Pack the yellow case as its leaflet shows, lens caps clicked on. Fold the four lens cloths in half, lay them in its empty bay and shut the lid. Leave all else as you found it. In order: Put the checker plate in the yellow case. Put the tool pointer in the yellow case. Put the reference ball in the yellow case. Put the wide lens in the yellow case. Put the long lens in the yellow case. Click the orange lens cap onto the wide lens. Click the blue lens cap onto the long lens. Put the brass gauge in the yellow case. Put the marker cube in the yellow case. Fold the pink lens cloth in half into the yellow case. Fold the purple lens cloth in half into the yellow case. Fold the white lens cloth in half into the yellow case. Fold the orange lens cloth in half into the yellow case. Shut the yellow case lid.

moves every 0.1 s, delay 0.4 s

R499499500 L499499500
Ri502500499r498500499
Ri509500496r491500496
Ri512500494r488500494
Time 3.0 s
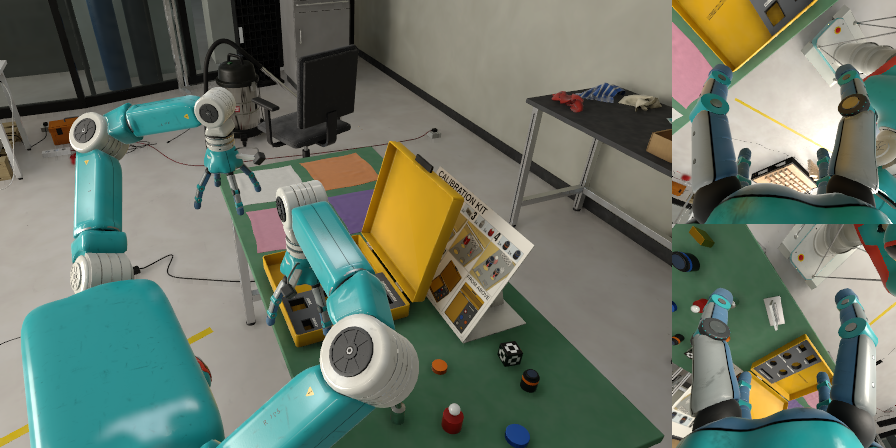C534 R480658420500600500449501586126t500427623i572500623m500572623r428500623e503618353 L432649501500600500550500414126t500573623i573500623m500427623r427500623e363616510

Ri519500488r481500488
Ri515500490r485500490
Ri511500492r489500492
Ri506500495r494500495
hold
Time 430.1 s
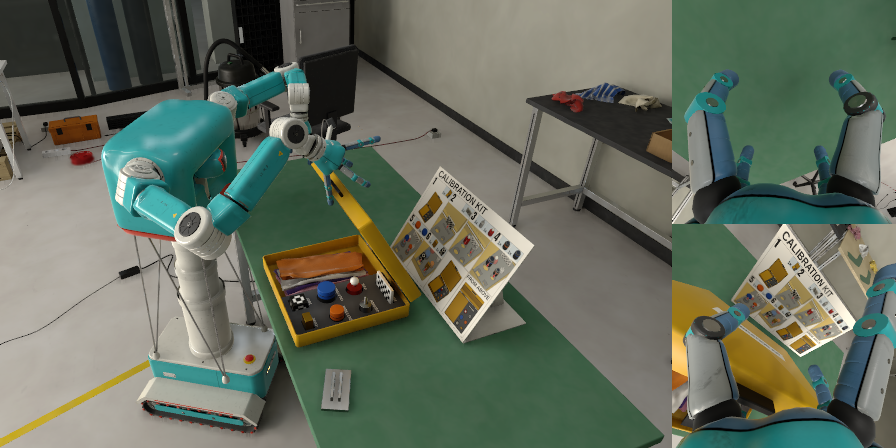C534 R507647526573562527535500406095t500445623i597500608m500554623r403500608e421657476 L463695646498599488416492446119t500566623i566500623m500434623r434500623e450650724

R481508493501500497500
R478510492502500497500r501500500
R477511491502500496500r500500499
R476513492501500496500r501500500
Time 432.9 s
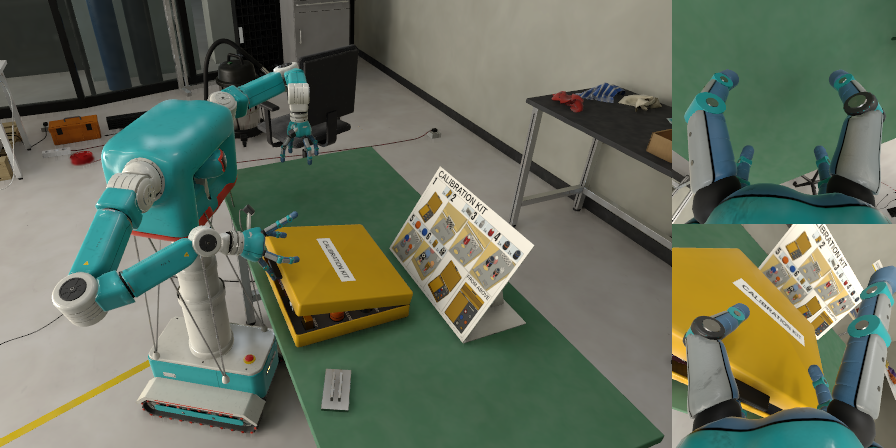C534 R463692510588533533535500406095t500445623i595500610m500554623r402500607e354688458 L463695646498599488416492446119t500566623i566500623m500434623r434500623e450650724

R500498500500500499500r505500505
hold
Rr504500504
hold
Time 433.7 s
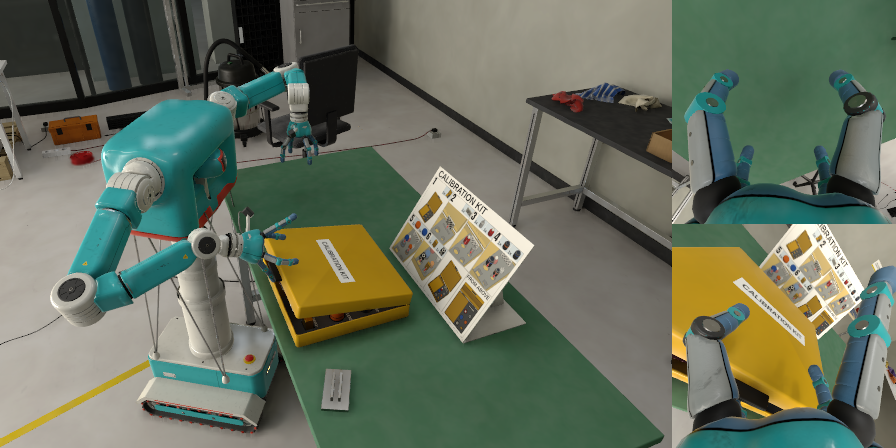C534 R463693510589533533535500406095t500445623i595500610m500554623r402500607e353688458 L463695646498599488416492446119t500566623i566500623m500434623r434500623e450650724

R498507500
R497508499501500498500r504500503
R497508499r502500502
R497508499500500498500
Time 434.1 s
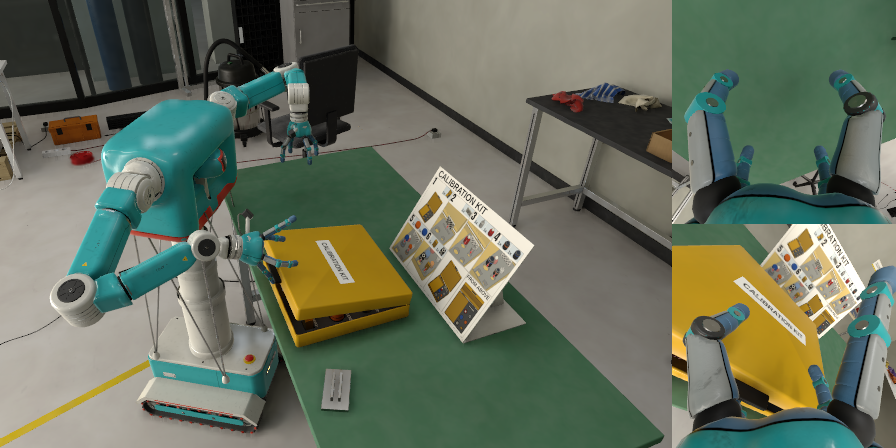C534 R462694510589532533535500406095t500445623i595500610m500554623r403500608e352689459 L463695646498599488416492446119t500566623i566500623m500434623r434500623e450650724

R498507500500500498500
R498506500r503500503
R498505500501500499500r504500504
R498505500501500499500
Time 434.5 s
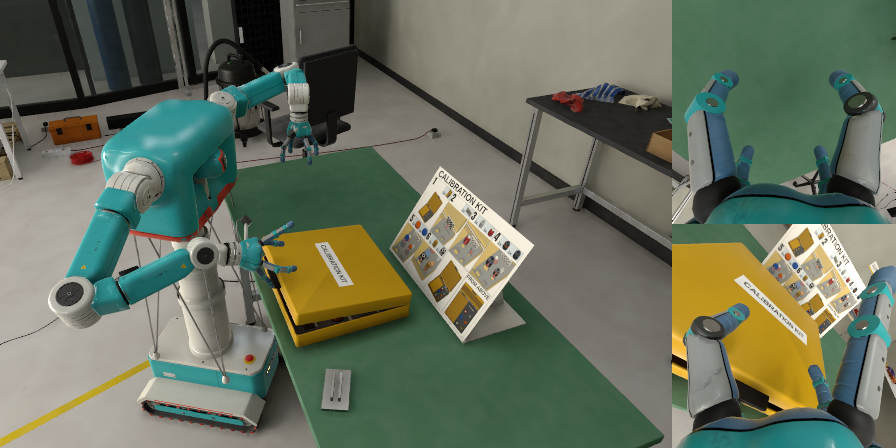C534 R461698509589530533535500406095t500445623i595500610m500554623r404500608e349692460 L463695646498599488416492446119t500566623i566500623m500434623r434500623e450650724

R499504500
R499503500500500499500r503500502
R500503500
R500503500r503500502
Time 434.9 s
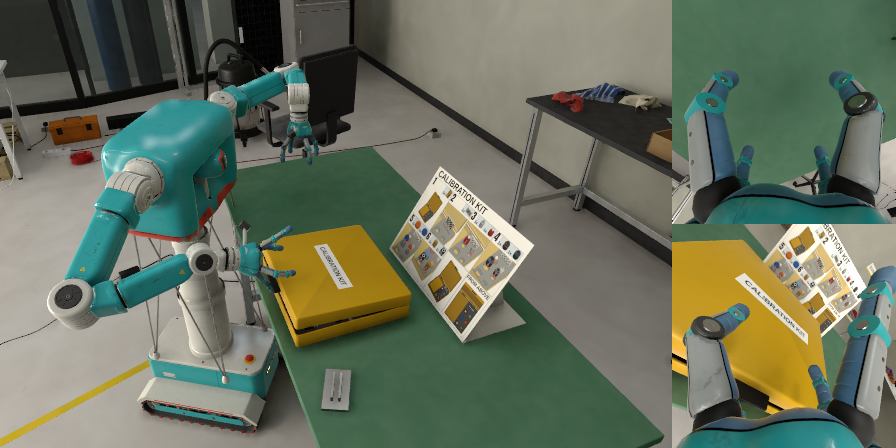C534 R461701509590528533535500406095t500445623i595500610m500554623r403500608e347695462 L463695646498599488416492446119t500566623i566500623m500434623r434500623e450650724

R500503500501500499500
R500502500501500498500
R501501501
R501502501
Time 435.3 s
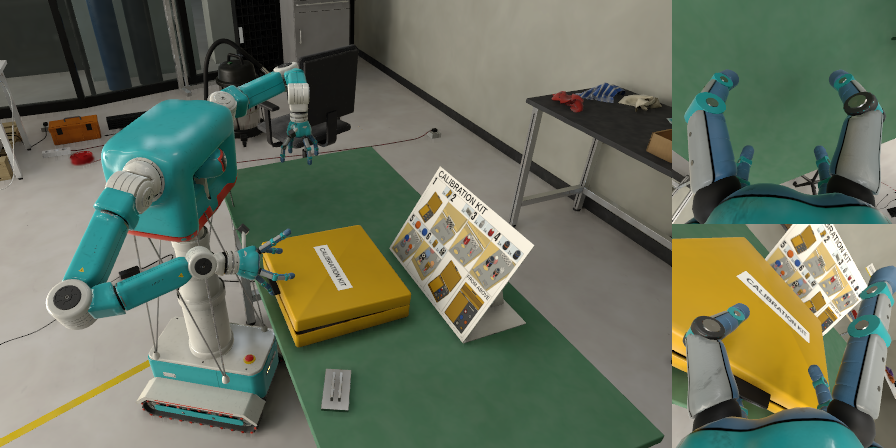C534 R460704509590528533535500406095t500445623i595500610m500554623r404500608e346696463 L463695646498599488416492446119t500566623i566500623m500434623r434500623e450650724

R501502501
R501502501
R501501501r501500500
R501501501r501500500
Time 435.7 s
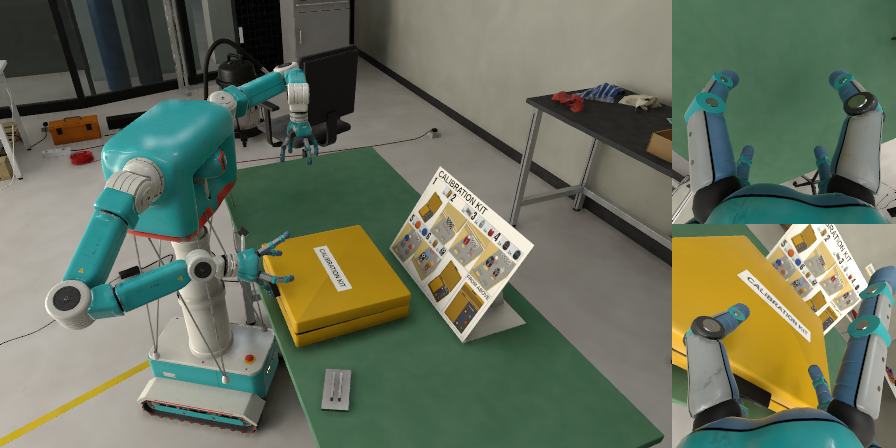C534 R459705509590527533535500406095t500445623i595500610m500554623r405500609e345697463 L463695646498599488416492446119t500566623i566500623m500434623r434500623e450650724

Rr501500500
Rr501500499
Rr500500499
Rr500500499
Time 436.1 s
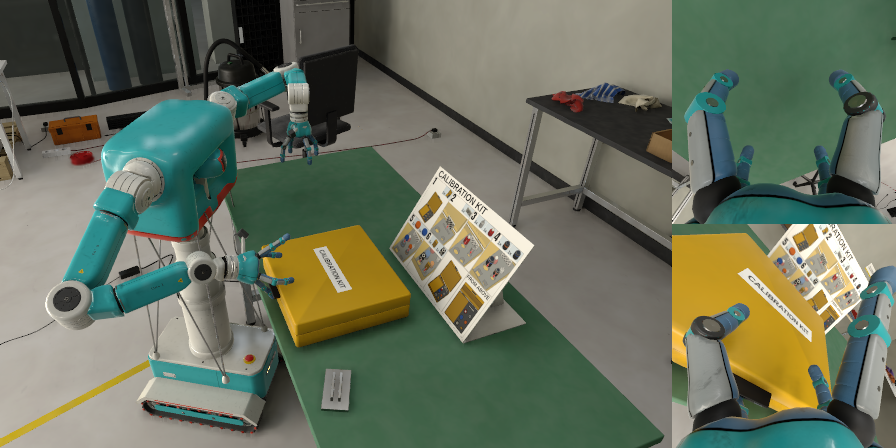C534 R459707509590527533535500406095t500445623i595500610m500554623r405500609e344697464 L463695646498599488416492446119t500566623i566500623m500434623r434500623e450650724

Rr500500498
R500499500500500500500r499500497
R499500500499500502500r498500497
R498501500498500505500r497500496
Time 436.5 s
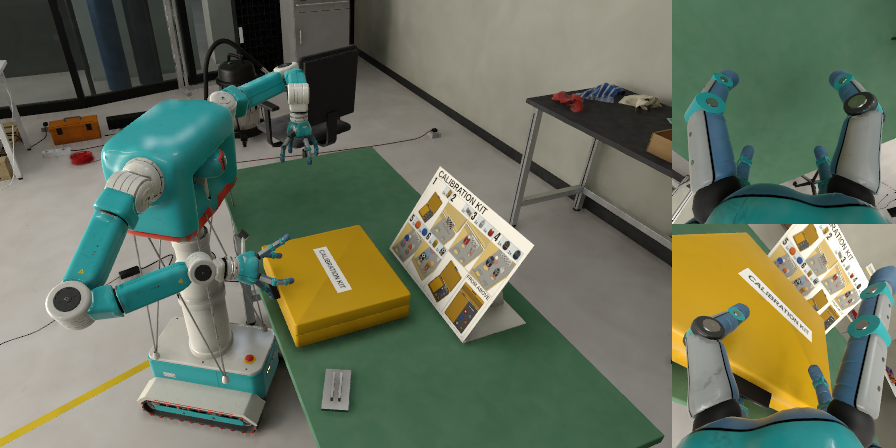C534 R459707509590527533535500406095t500445623i595500610m500554623r405500609e344698464 L463695646498599488416492446119t500566623i566500623m500434623r434500623e450650724

R498502500497500508500r496500495
R498502499496500510500r496500496
R499502500496500510500r497500497
R499502500496500511500e514480490
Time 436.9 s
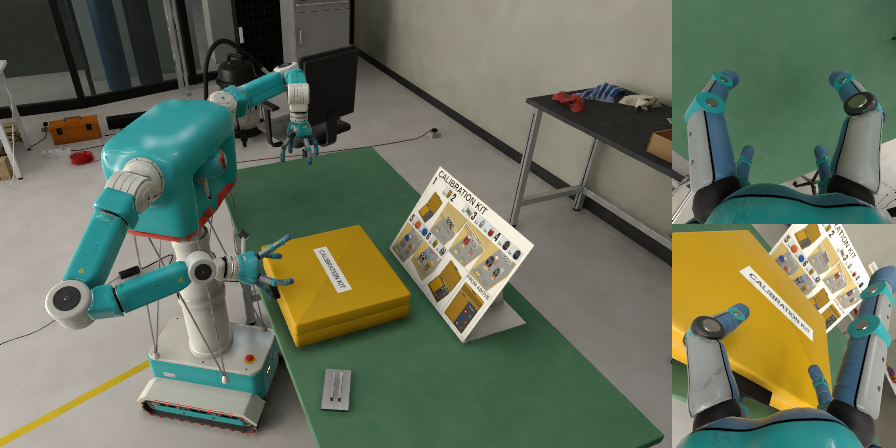C534 R459708509590529533535500406095t500445623i595500610m500554623r405500610e344697463 L463695646498599488416492446119t500566623i566500623m500434623r434500623e450650724

R500502500496500511500
R500502500496500510500
R500501500497500508500
R500501500498500505500
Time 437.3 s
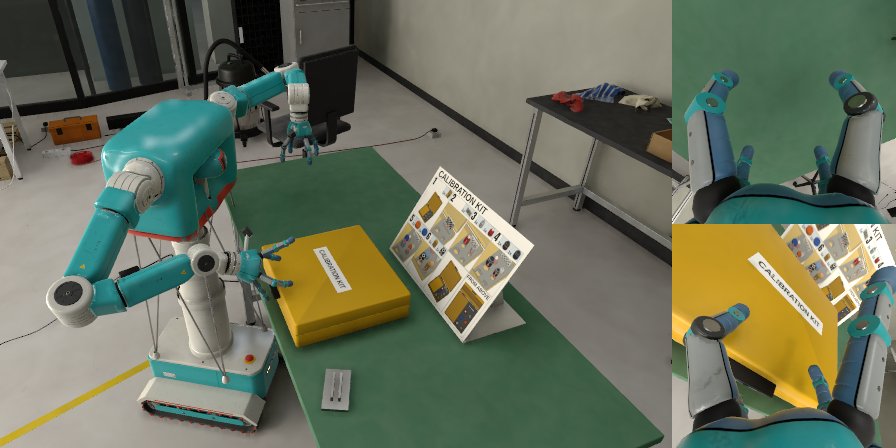C534 R459709509585543531535500406095t500445623i595500610m500554623r405500609e348692460 L463695646498599488416492446119t500566623i566500623m500434623r434500623e450650724

hold
R499500500500500501500
hold
hold
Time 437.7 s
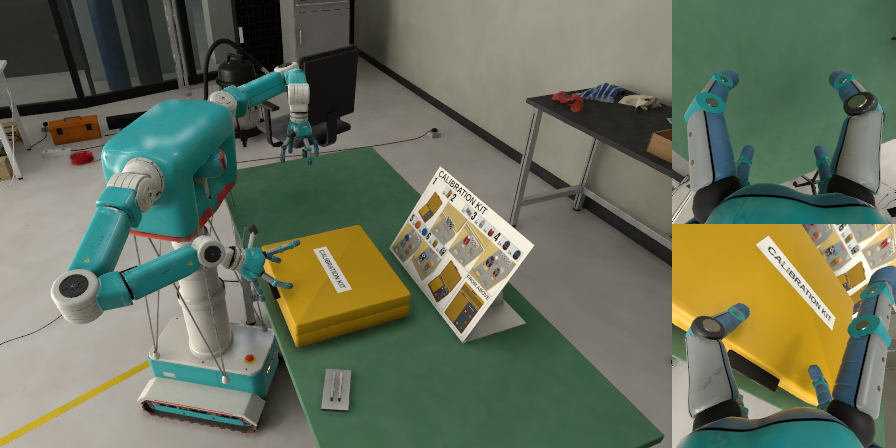C534 R459711508578556529535500406095t500445623i595500610m500554623r405500610e354685457 L463695646498599488416492446119t500566623i566500623m500434623r434500623e450650724

hold
R500499500
R500501500
R499502501
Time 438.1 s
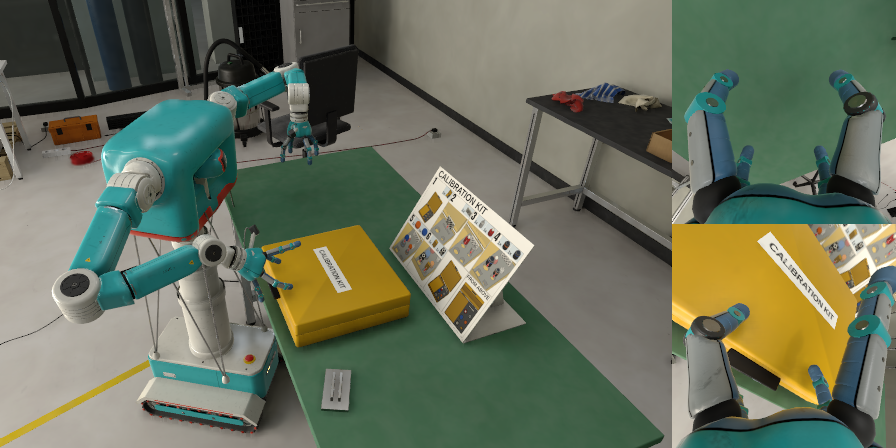C534 R458711508577557528534500406095t500445623i595500610m500554623r405500610e355684457 L463695646498599488416492446119t500566623i566500623m500434623r434500623e450650724

R499502501
R499502500
R500502499
R500502500
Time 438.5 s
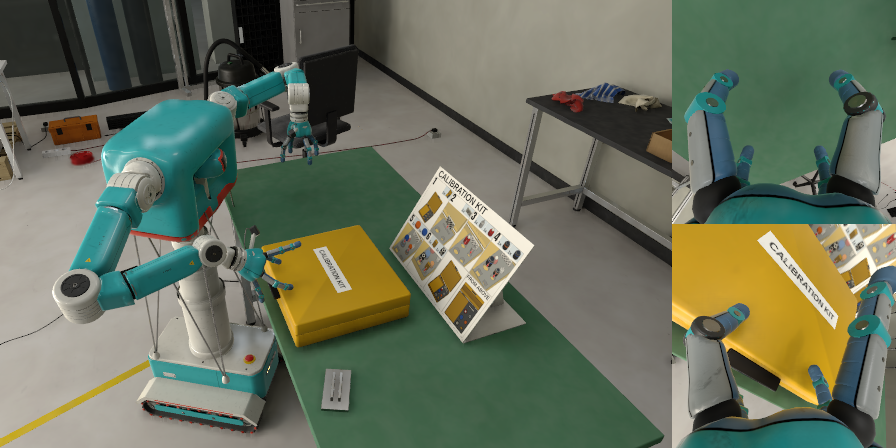C534 R459712508577557528534500406095t500445623i595500610m500554623r405500610e355685457 L463695646498599488416492446119t500566623i566500623m500434623r434500623e450650724

R499502500
R499502500
R499502500
R500502501
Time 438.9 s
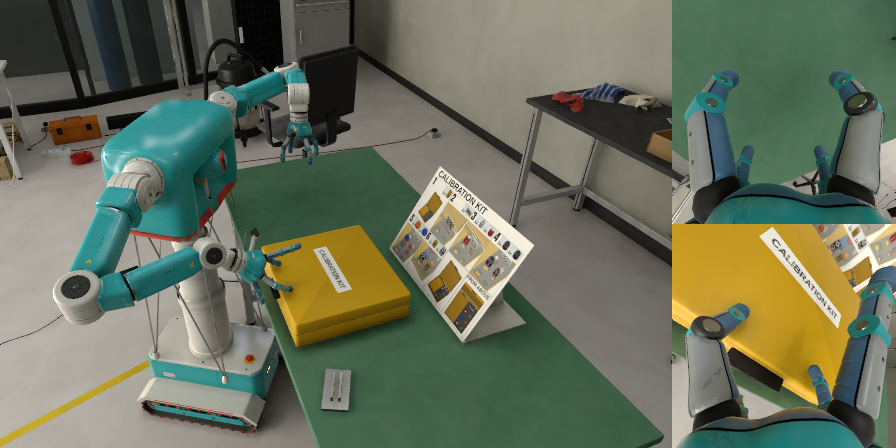C534 R459713508577557528534500406095t500445623i595500610m500554623r405500610e354686457 L463695646498599488416492446119t500566623i566500623m500434623r434500623e450650724

R500502501
R499502500
R499504500
hold
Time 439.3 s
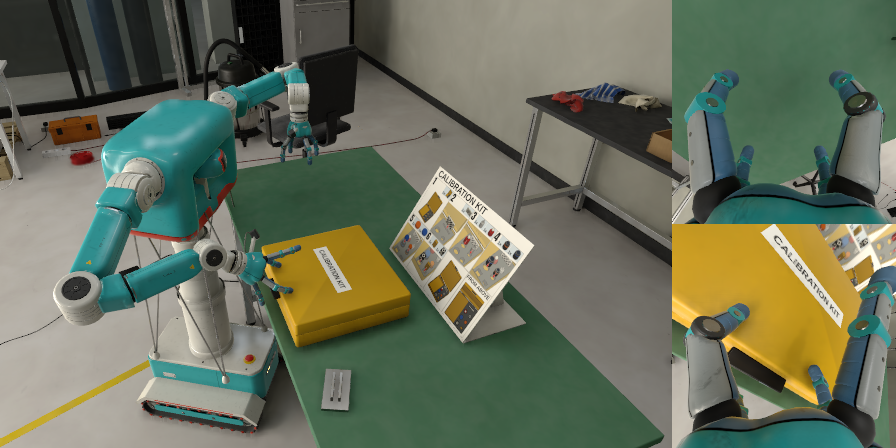C534 R458715508577557528534500406095t500445623i595500610m500554623r405500610e354687457 L463695646498599488416492446119t500566623i566500623m500434623r434500623e450650724

R500499500500500500500
R499499499500500501500
hold
R499499500
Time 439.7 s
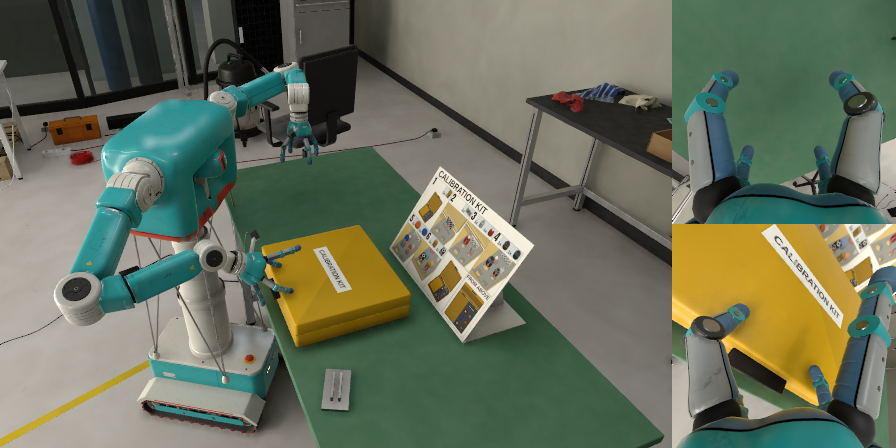C534 R459715509578556528535500406096t500446623i595500610m500555623r405500610e354687458 L463695646498599488416492446119t500566623i566500623m500434623r434500623e450650724

hold
Rm500501500
Rt500499500
R499495500500500501500m500502500
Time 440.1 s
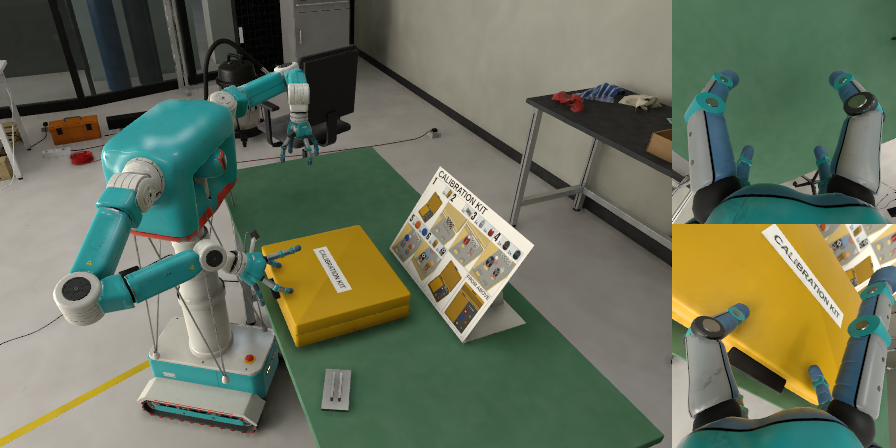C534 R459715508577557528535500406095t500445623i595500610m500554623r405500610e354687458 L463695646498599488416492446119t500566623i566500623m500434623r434500623e450650724

R498490500t500497500m500504500
R498484500
R498479499500500501500t500496500m500504500
R497475498t500497500m500503500
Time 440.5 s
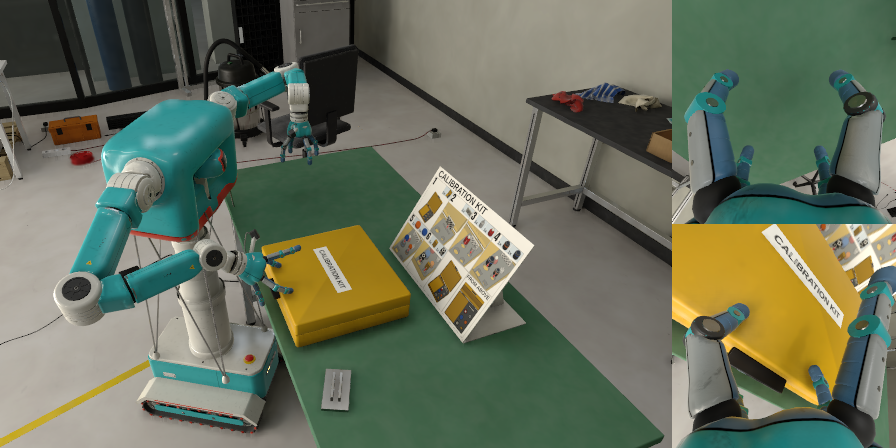C534 R458715508577557528535500406096t500445623i595500610m500555623r405500610e354687458 L463695646498599488416492446119t500566623i566500623m500434623r434500623e450650723

R496470498499500501500t500497500m500503500
R494469499499500502500t500495500m500505500
R494469498499500503500t500497500m500503500
R494469498499499503500t500494500m500506500
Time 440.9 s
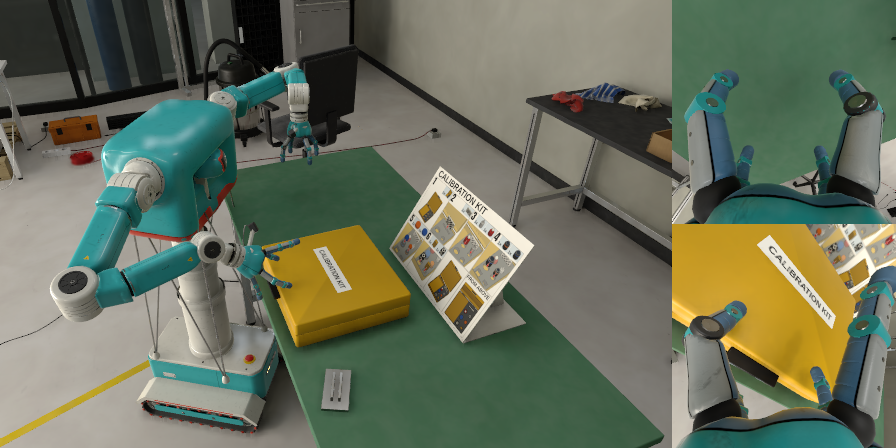C534 R458708508576558528534500406104t500441623i595500610m500559623r405500610e355682456 L463695646498599488416492446119t500566623i566500623m500434623r434500623e450650723

R494469498499499503500t500497500m500503500
R493470497499500503500t500494500m500506500
R493470497499500503500t500498500m500503500
R494473498499500503500t500495500m500505500
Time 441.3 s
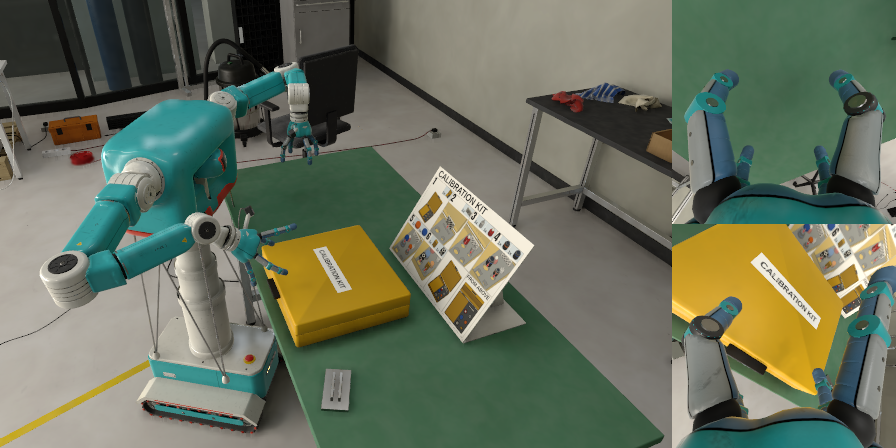C534 R455695507574561527535500406113t500437623i595500610m500563623r405500610e355670454 L463695646498599488416492446119t500566623i566500623m500434623r434500623e450650724

R496478499499500503500t500497500
R497483499t500497500m500503500
R497487499
hold
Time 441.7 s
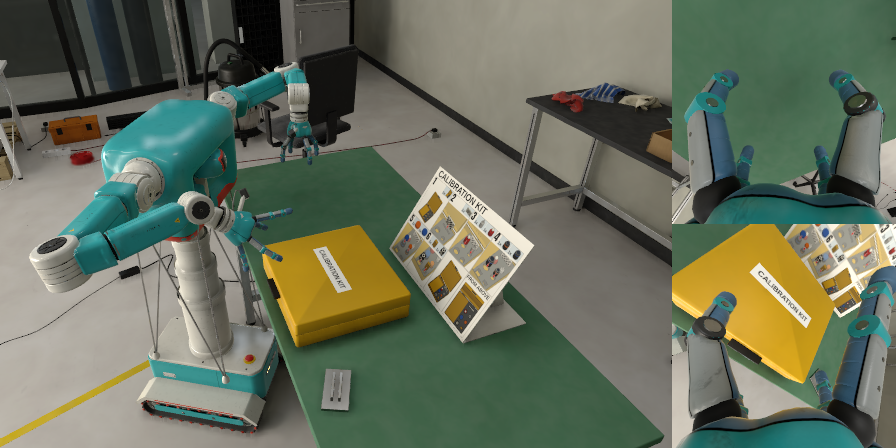C534 R452683506571565527535500406125t500431623i595500610m500569623r405500610e354660454 L463695646498599488416492446119t500566623i566500623m500434623r434500623e450650724

R499497500
hold
Rr498500498
hold
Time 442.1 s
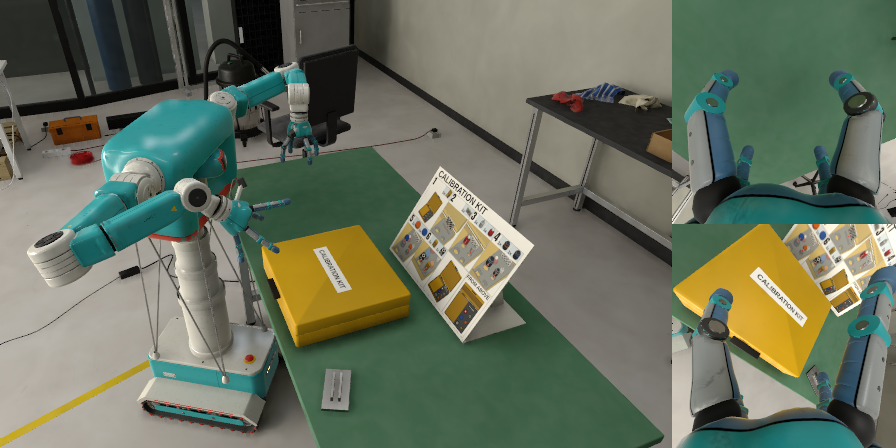C534 R451677506569567526535501406126t500428623i595500610m500573623r405500610e354656454 L463695646498599488416492446119t500566623i566500623m500434623r434500623e450650724

hold
hold
hold
hold
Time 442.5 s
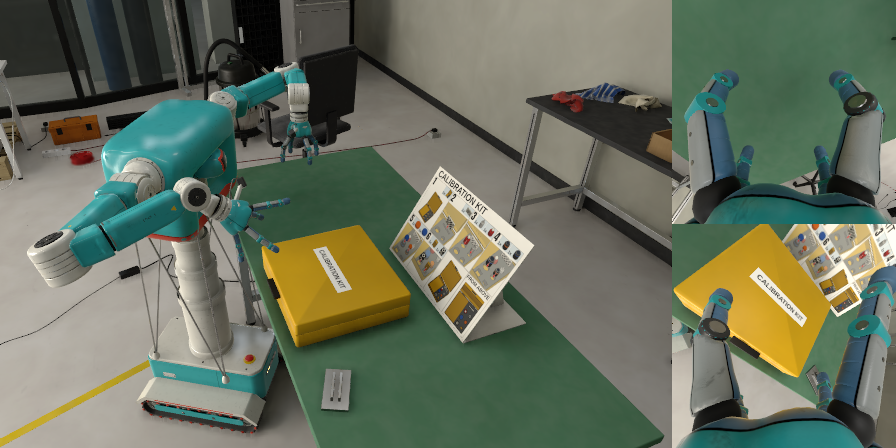C534 R451677506569567526535501406126t500427623i595500610m500573623r405500610e354656454 L463695646498599488416492446119t500566623i566500623m500434623r434500623e450650723

hold
hold
hold
hold
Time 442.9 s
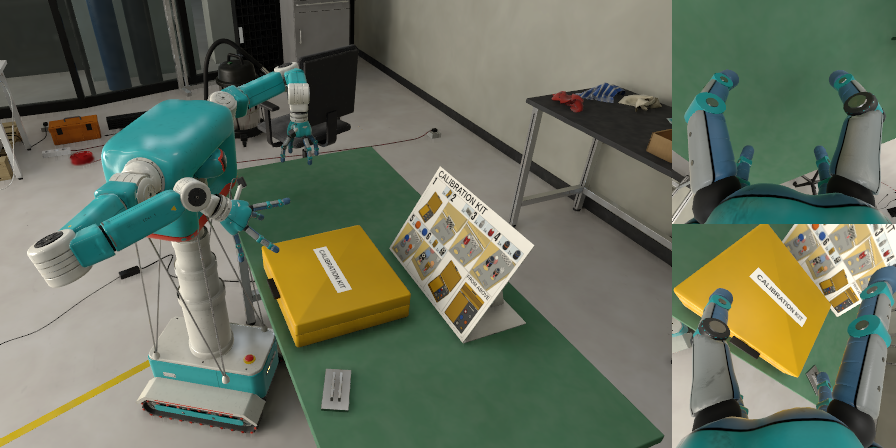C534 R451677506569567526535501406126t500427623i595500610m500573623r405500610e354656454 L463695646498599488416492446119t500566623i566500623m500434623r434500623e450650723

done
